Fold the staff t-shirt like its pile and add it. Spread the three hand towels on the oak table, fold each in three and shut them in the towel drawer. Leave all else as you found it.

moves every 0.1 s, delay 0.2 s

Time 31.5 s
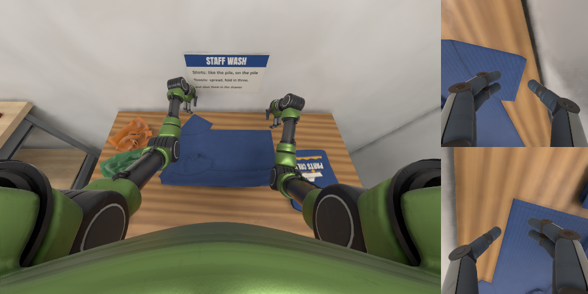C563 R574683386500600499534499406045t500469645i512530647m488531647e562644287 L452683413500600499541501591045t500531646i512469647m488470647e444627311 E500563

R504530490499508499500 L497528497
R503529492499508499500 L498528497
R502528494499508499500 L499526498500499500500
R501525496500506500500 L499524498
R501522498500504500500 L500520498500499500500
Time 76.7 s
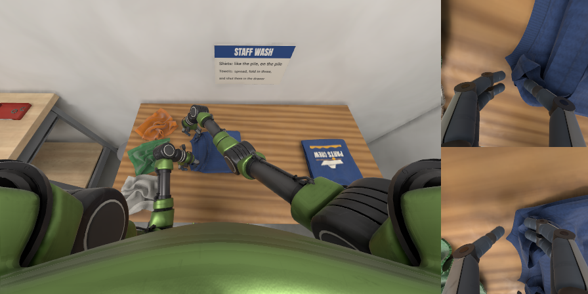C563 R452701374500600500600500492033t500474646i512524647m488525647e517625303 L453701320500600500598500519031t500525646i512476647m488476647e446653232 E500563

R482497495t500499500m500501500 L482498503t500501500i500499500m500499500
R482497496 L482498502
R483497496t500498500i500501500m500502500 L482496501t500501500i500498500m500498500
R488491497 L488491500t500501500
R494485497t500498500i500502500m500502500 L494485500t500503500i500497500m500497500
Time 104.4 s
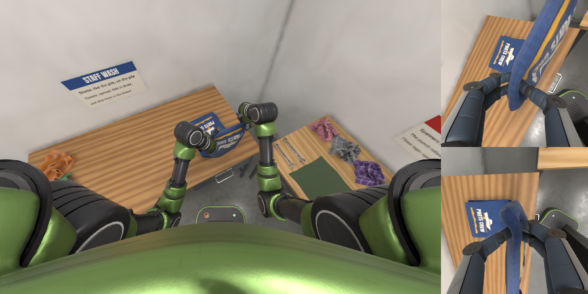C563 R527655364500598521557517419003t500491643i512511645m488511645e550652267 L484655340500579562571543445003t500510642i512489645m488490645e445654250 E500563

hold
hold
hold
hold
hold
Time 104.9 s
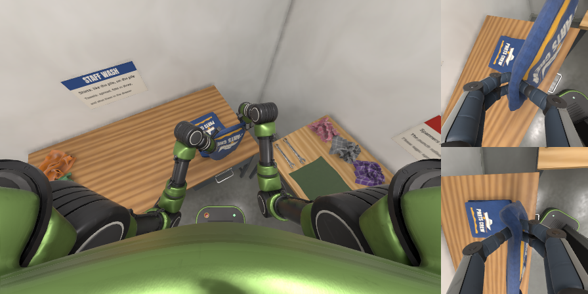C563 R527655364500598521557517419003t500491643i512511645m488511645e550652267 L484655340500579562571543445003t500510642i512489645m488490645e446654250 E500563

hold
hold
hold
hold
hold
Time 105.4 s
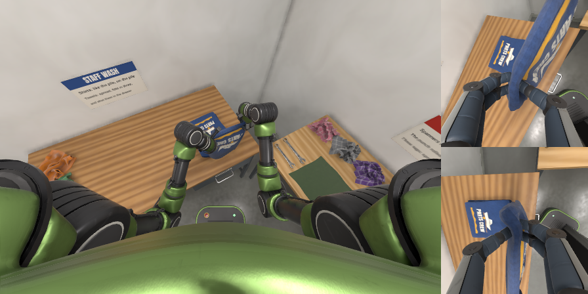C563 R527655364500598521557517419003t500491643i512511645m488511645e550652267 L484655340500579562571543445003t500510642i512489645m488490645e446654250 E500563

hold
R501500497 L501500497
R502501494 L502501494
R504501492 L504501491
R505502490 L504502490
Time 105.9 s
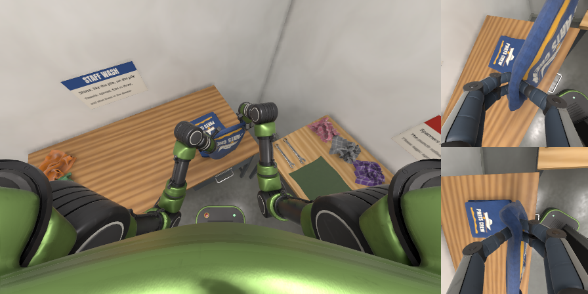C563 R527655363500598521557517419003t500491643i512511645m488511645e550652267 L484655339500579562571543445003t500510642i512489645m488490645e446654249 E500563

R505502489 L505503488
R506503488 L505504488
R506505487500499500500 L506504487
R507506486 L506505486
R507507485 L507507484
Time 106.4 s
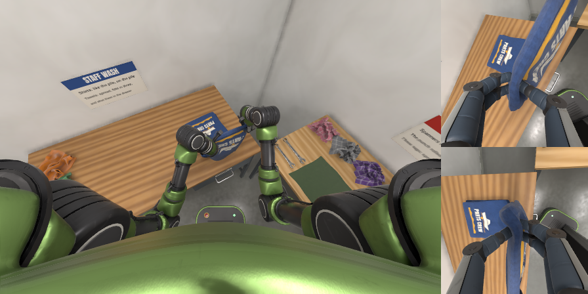C563 R529656360500598521557518419003t500491643i512511645m488511645e551652263 L486657336499579562571543445003t500510642i512489645m488490645e444654246 E500563

R507508484 L508508484
R507510484 L508509483
R508511484 L508510484500500501500
R508512485 L507512484
R507514486500499500500 L507514485
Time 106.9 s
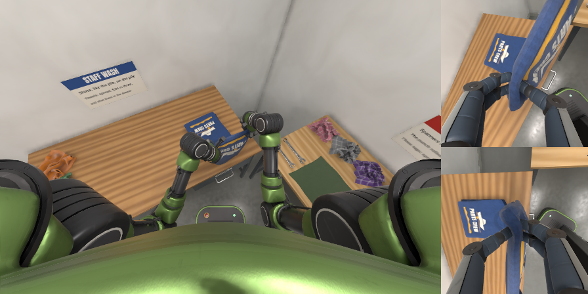C563 R532660354499598521557518420003t500491643i512511645m488511645e553653256 L489660330499579562571544445003t500510642i512489645m488490645e442654241 E500563

R506517486 L506517486
R506520487 L506520487499500500500
R506523487 L506523487
R506526488 L506525488498500499500
R506526489 L505526489
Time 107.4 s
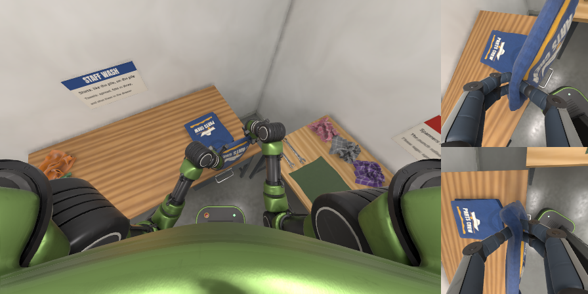C563 R534665350499598521558517420003t500491643i512511645m488511645e554654247 L492665325498579561571544445003t500510642i512489645m488490645e438653236 E500563

R505526491 L504526490
R503524493 L503524492499500500500
R501521496 L502521495498501500500
R499518501 L499518501
R496515507 L495516507497500500500
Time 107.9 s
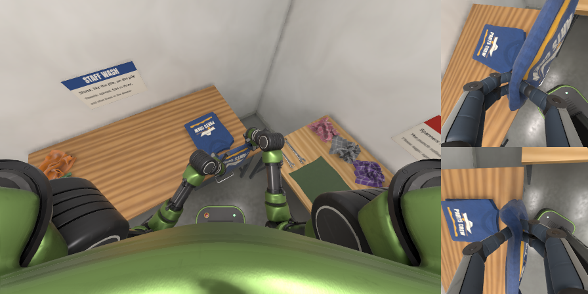C563 R537677345499598521558517420003t500491643i512511645m488511645e555654239 L494677321499580560571543444003t500510642i512489645m488490645e434652232 E500563

R491513515 L491513515497500500500
R488511521 L488511521497500500500
R486508524 L486508524497500500500
R486506524 L486506524497500500500
R487503523 L486504523
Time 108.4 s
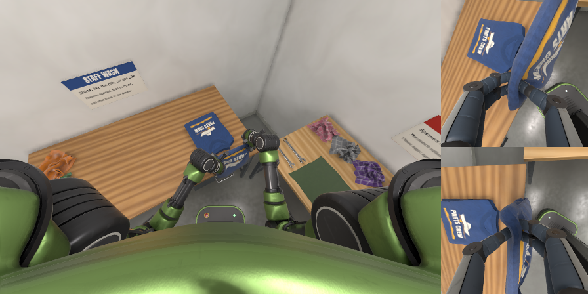C563 R535684349499598521558517420003t500491643i512511645m488511645e555654241 L492684325499583556571540442003t500510642i512489645m488490645e436653233 E500563

R487502522 L487502522498500500500
R487500521 L487501521
R487500521 L487500521499500500500
R487500521 L487500521499499499500
R487500522500499500500 L487500522498499499500
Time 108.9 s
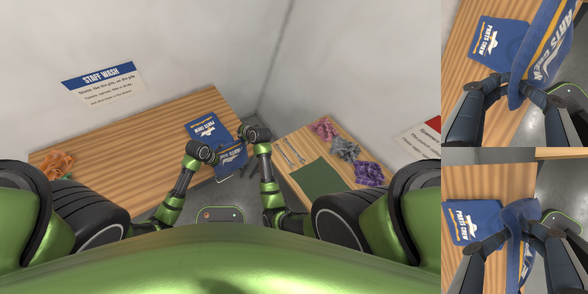C563 R529686359499598521558517420003t500491643i512511645m488511645e553654250 L486686335499585553571538441003t500510642i512489645m488490645e441654239 E500563

R487500522 L487500522
R487500522 L487500523
R487500522 L487500522499500500500
R487500522501500500500 L487500522
R488500522 L487500522499499500500
